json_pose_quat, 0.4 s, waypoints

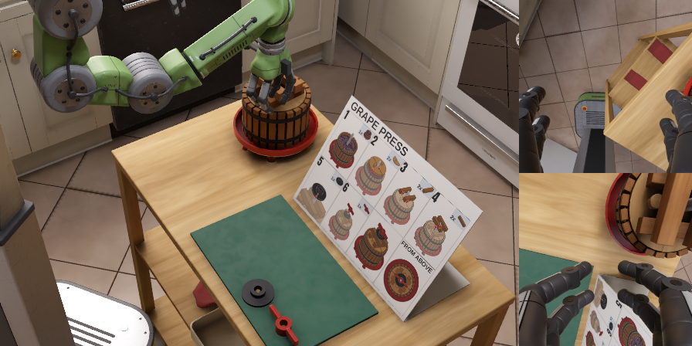R 410 -468 241, 1 0 -100, 93 -36 1, 28, tips 18 -22 146, 18 22 147, -18 22 147, -18 -22 147. L 618 -55 283, 0 0 -100, 0 -100 0, 126, tips 18 74 147, 18 -74 147, -18 -74 147, -18 74 147. Base. Camera -827 -943 1328, 66 27 -71, 38 -92 1
{"right": {"position": [0.410, -0.468, 0.241], "rotation": [0.004, 0.824, 0.567, 0.005], "gripper": 0.028, "thumb": [0.018, -0.022, 0.146], "index": [0.018, 0.022, 0.147], "middle": [-0.018, 0.022, 0.147], "ring": [-0.018, -0.022, 0.147]}, "left": {"position": [0.618, -0.055, 0.283], "rotation": [0.001, -1.000, 0.000, 0.002], "gripper": 0.126, "thumb": [0.018, 0.074, 0.147], "index": [0.018, -0.074, 0.147], "middle": [-0.018, -0.074, 0.147], "ring": [-0.018, 0.074, 0.147]}, "base": [0.000, 0.000, 0.000]}

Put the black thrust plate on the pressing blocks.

{"right": {"position": [0.272, -0.515, 0.188], "rotation": [0.001, 0.779, 0.628, -0.001], "thumb": [0.018, -0.021, 0.146], "index": [0.018, 0.021, 0.146], "middle": [-0.018, 0.021, 0.147], "ring": [-0.018, -0.021, 0.147]}, "left": {"position": [0.619, -0.055, 0.283], "rotation": [0.001, -1.000, 0.000, 0.001]}}
